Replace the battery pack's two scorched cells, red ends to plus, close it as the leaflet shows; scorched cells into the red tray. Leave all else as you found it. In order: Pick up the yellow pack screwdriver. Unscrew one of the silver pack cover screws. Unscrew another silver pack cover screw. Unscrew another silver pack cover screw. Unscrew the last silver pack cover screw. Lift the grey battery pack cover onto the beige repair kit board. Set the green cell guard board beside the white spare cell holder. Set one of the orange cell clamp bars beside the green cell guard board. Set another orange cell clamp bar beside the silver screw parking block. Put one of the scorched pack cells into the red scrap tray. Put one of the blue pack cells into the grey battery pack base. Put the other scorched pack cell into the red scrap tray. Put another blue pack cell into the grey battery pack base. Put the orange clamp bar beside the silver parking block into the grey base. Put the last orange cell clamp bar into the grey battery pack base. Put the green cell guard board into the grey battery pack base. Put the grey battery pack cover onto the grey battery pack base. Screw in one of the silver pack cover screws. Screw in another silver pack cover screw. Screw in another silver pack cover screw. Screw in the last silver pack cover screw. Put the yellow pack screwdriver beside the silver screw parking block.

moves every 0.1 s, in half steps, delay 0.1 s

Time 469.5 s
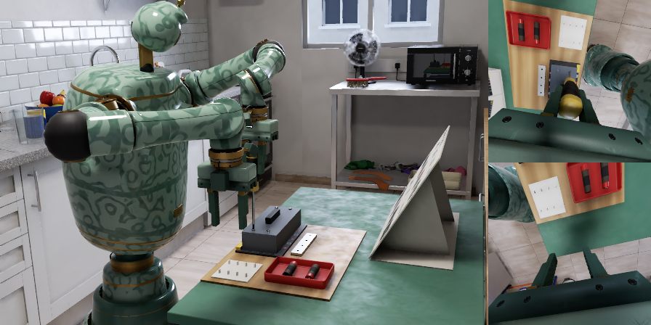C515 R492605519500600500592500461050e426549489 L506594583499600499418499557029e521527655

L500502500498618498500
L500502500497618497500
L500502500497618497500
L500502500498618498500
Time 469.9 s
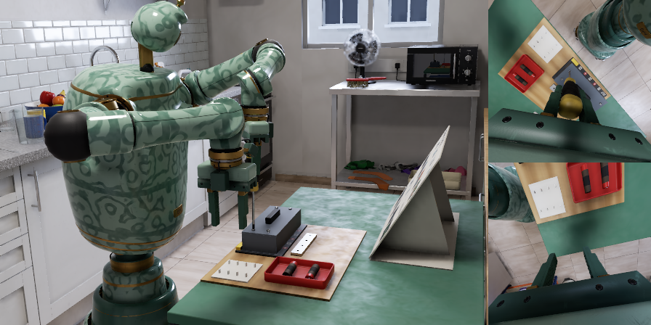C515 R492605519500600500592500461050e426549489 L506594583498600500493500600029e520526654

L498502498498618498500
L498502500498618498500
L498502502497614497500
L498498502498574498500
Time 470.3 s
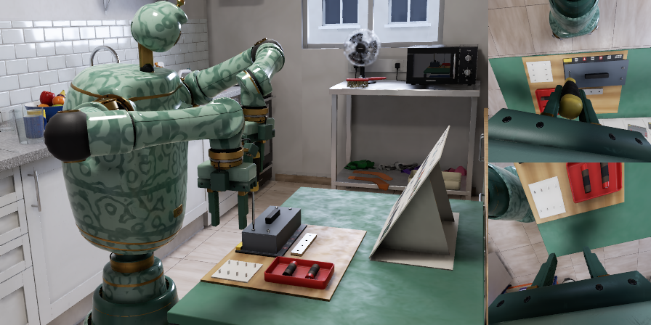C515 R492605519500600500592500461050e426549489 L506594583498600501573500569029e520526653

L500492500500528498500
L500490500500492500500
L500492502502442500500
L500496502502400500500
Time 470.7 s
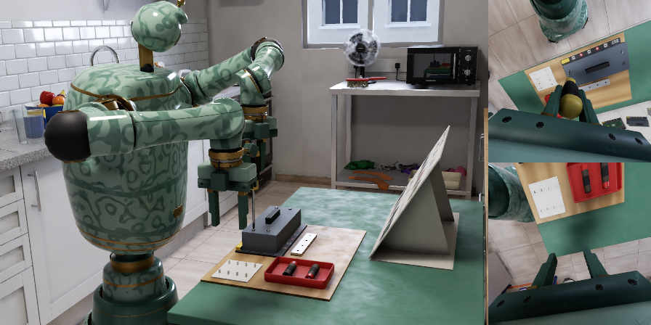C515 R492605519500600500592500461050e426549489 L506593583499600501580500559029e519525653

L500498500502386500500
L500498502502386502500
L500498502502384502500
L500500502502384502500
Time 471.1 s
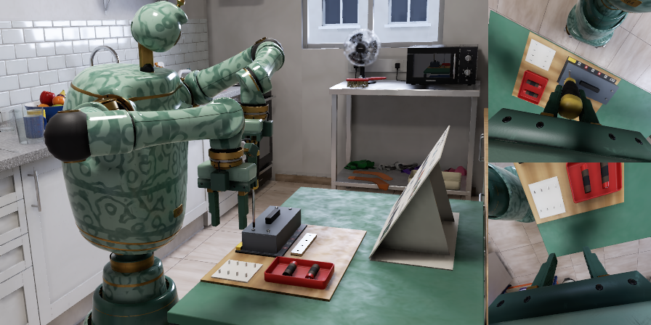C515 R492605519500600500592500461050e426549489 L506593583499600500508500600029e519525654

L500500502502384502500
L500498502502384502500
L498498502502384502500
L498498502503382503500
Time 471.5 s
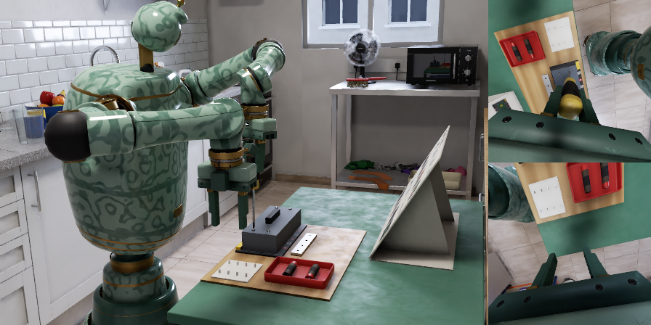C515 R492605519500600500592500461050e426549489 L506593583499600499428500569029e520526655

L498500502503382503500
L498500502502384500500
L498498502502384500500
L498498502503384503500
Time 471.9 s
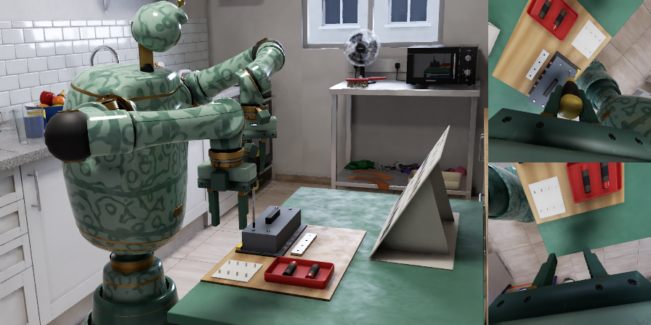C515 R492605519500600500592500461050e426549489 L506593583500600499401500487029e520526655

L498500500503384503500
L498500500502384500500
L496498499502384500500
L496498499502382502500
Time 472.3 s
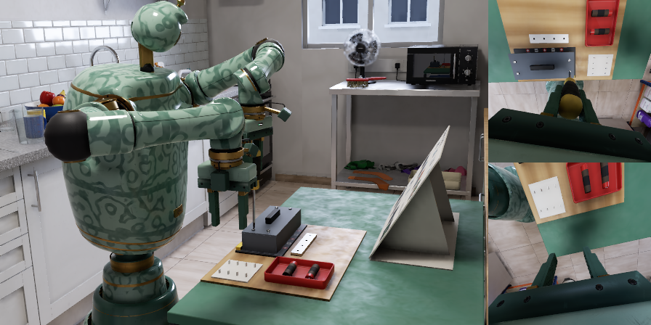C515 R492605519500600500592500461050e426549489 L506593583501600499448500415029e520526654

L498498500503382503500
L500498500503384503500
L500498500502384502500
L498498500502398500500
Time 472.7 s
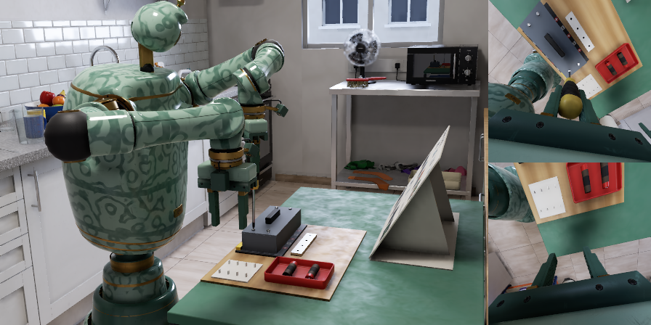C515 R492605519500600500592500461050e426549489 L506593583501600500534500406029e520526654

L498498500502442500500
L500500500500482500500
L500500500
hold
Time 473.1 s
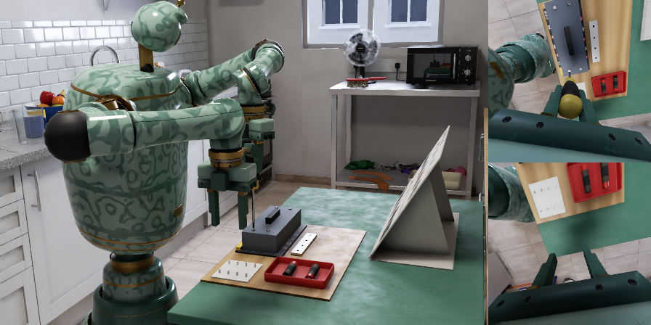C515 R492605519500600500592500461050e426549489 L506593583501600501566500425029e520527653

L498500500500500500500
L498504500
L500508502
L500506502500530500500
L500504502498578500500
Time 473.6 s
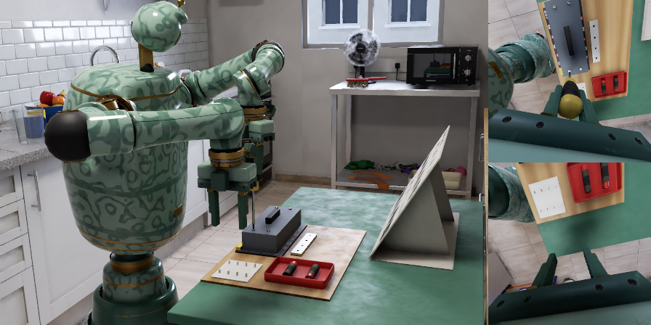C515 R492605519500600500592500461050e426549489 L506594583500600501566500425029e520527653

L500502502497608497500
L500502502497616497500
L500502502497618497500
L500502502497618497500
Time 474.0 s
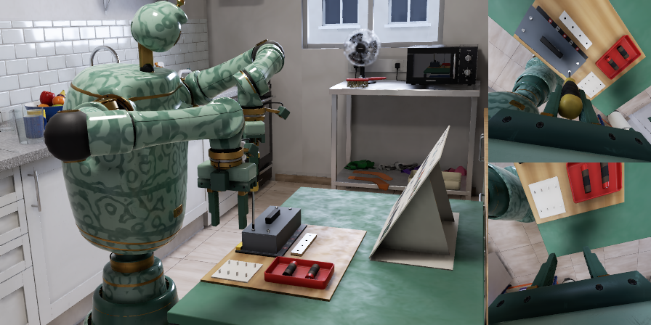C515 R492605519500600500592500461050e426549489 L506594583501600500500500400029e520527654

L502502502497618497500
L502502502497618497500
L502502502498618498500
L502502502498618498500
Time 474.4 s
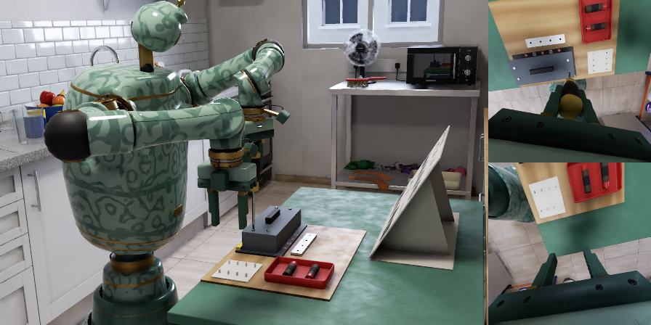C515 R492605519500600500592500461050e426549489 L506595583500600499422499437029e520526655

L502502502498618498500
L502502502498618498500
L502502500498618498500
L502502500498618498500
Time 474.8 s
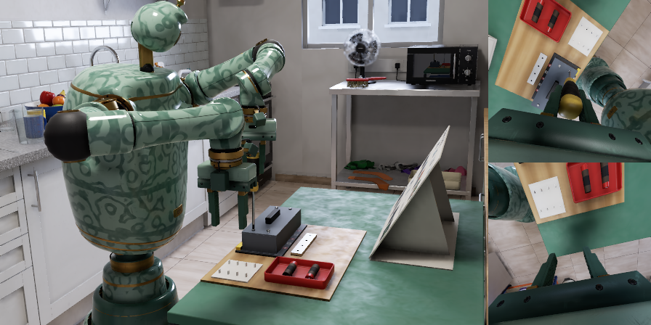C515 R492605519500600500592500461050e426549489 L506595583499600499402499521029e520526655

L500502500498618498500
L500502500497618497500
L500498502500476500500
hold
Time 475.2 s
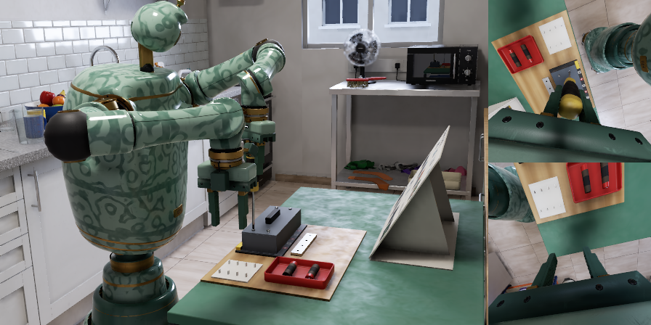C515 R492605519500600500592500461050e426549489 L506595583498600499454500589029e520526654

hold
hold
L500498500500498500500
L500500500500508500500
